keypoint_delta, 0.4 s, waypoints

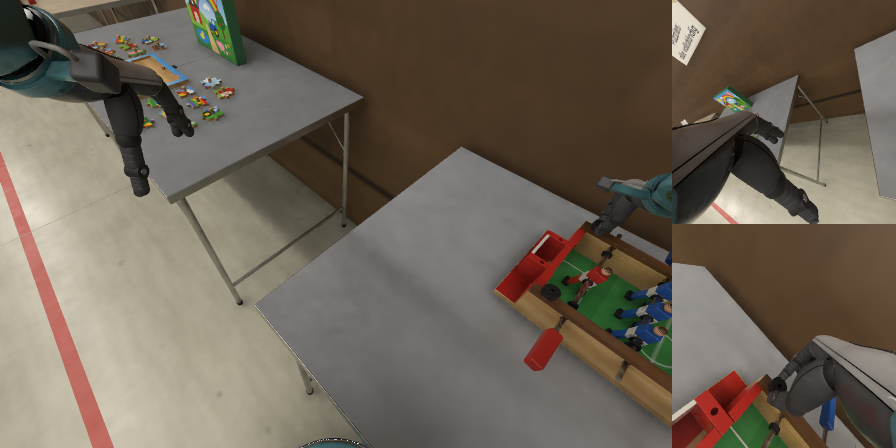R 520 456 371, 0 100 0, 62 0 79, 9, tips 16 30 124, 16 64 125, 7 44 63. L -214 236 305, 0 100 -3, -8 -3 -100, 96, tips 15 12 123, 21 -106 124, 4 -106 125. Base. Camera 554, 0 77 63, 100 0 0

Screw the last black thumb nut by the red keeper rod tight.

R500500500500500518502500484t502528489i505473489m500500500 L500500500 B500500500
